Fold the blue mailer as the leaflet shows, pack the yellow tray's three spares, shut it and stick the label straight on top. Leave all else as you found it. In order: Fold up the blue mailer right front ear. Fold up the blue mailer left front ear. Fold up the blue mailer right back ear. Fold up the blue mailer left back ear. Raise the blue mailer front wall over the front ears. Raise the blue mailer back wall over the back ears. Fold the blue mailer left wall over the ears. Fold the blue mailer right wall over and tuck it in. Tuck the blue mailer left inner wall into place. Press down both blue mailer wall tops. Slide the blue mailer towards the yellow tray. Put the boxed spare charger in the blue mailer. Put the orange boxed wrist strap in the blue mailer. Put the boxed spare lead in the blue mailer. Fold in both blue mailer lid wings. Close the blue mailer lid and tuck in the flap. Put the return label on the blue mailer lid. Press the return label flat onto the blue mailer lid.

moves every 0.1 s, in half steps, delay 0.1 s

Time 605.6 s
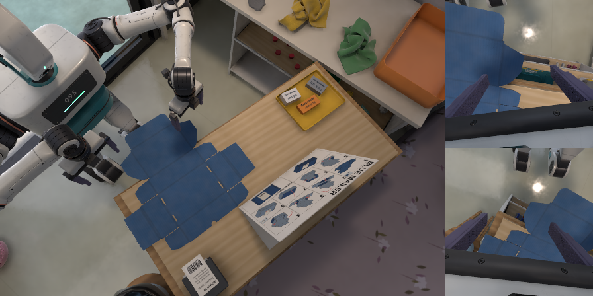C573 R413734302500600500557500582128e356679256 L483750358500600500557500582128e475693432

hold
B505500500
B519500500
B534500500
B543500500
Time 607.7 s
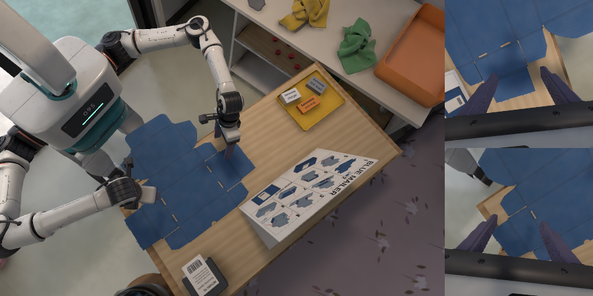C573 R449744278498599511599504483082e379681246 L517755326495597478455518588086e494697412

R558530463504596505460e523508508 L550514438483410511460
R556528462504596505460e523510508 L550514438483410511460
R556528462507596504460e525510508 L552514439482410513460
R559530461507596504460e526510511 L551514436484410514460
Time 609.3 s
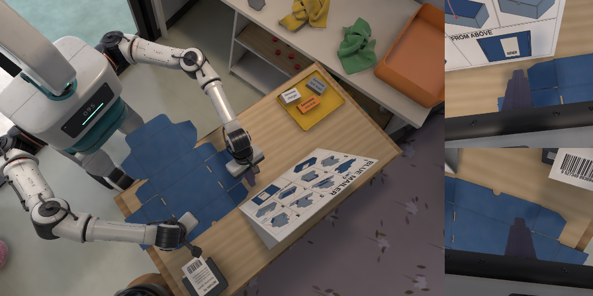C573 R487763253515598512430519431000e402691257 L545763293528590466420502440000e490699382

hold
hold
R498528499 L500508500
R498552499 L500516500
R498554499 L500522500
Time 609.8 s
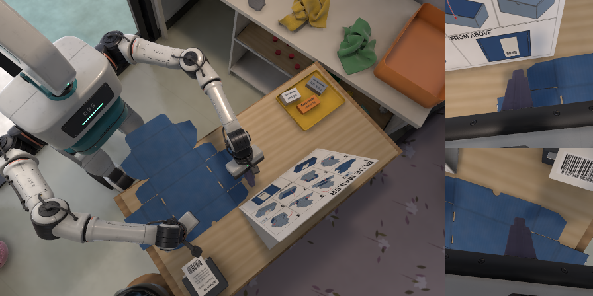C573 R487765253516598511431519431000e402692256 L544763293528590466420502440000e490700382

R500538500 L500520500
R500530500 L498518499
R500522500 L498518499
R500514500 L500512500
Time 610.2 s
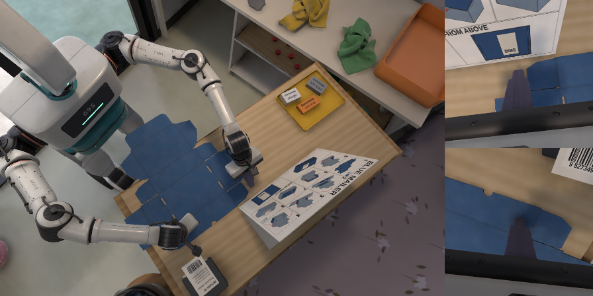C573 R487774253515598512430519431000e403696255 L544768293527590466420502440000e491702382

hold
hold
hold
L499524497
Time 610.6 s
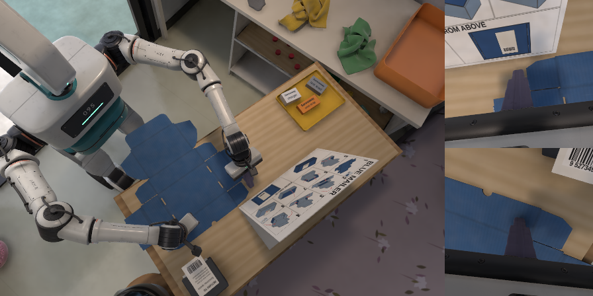C573 R487775253516598511431519431000e402696255 L544769293528590466420502440000e491702382

L496542495
L490534493
L488508489
L489500490
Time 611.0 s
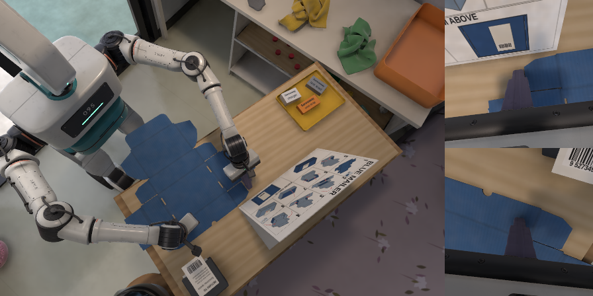C573 R487774253516598511431519431000e403696255 L543774293528590466420502440000e491704382

L493492492
L493478492
L489466490
L485462485
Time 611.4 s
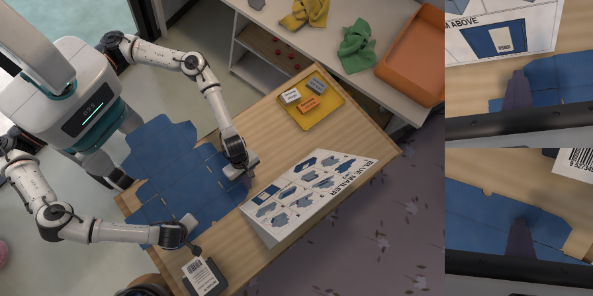C573 R487775253516598511430519431000e403696255 L542771292528590466420503440000e491703382

L482464484
L476466481
L476470481498502504500
L497480494494508508500
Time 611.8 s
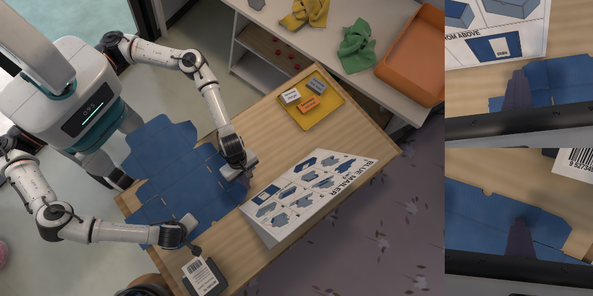C573 R487775253516598511430519431000e403696255 L539763290528590466420503440000e490699381

L520494510492514511500
L535520520489518512500
L531544518487520511500
L518556509487520511500
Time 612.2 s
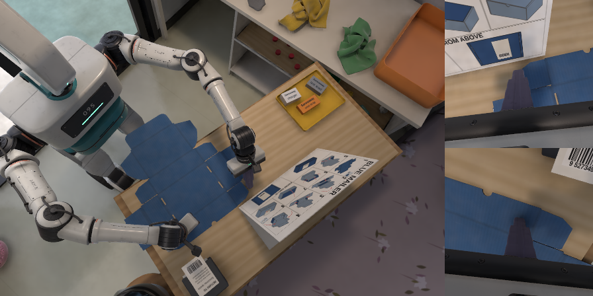C573 R487775253516598511430519431000e402696255 L543764292517589458414492449000e491702383

L502552496488518510500
L487530486
L480502483
L474480480
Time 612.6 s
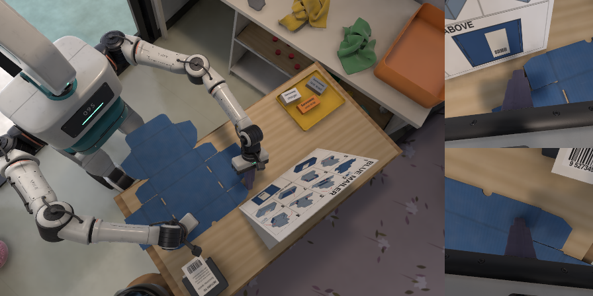C573 R487775253516598511430519431000e402696255 L543773291508587451410485459000e493711384

L466470475503498499500
L452472466
L443478459504500502500
L447486459503498499500
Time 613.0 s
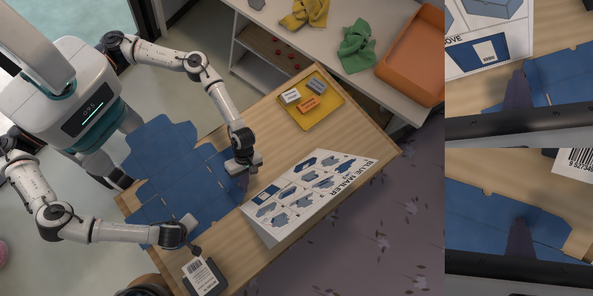C573 R486775253516598511430519431000e403696255 L535766286510587452411486457000e492707384

L446494461503496499500
L446514461503496499500
L451530463503496499500
L465542477502496501500e493504483
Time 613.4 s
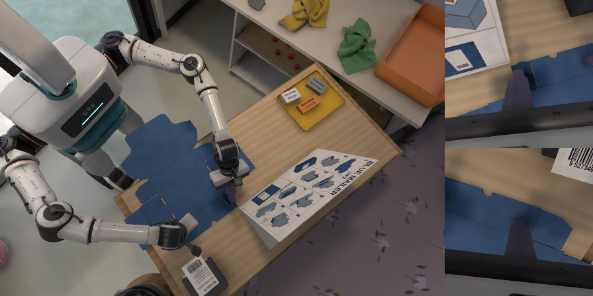C573 R486775253516598511430519431000e402696255 L525765278512588454412488455000e490703379

R496508498499500502500 L480544490498494504500e500508491
R481488485497504505500 L493534496
R459468470495506509500 L500520500
R438470454492510511500 L499518502
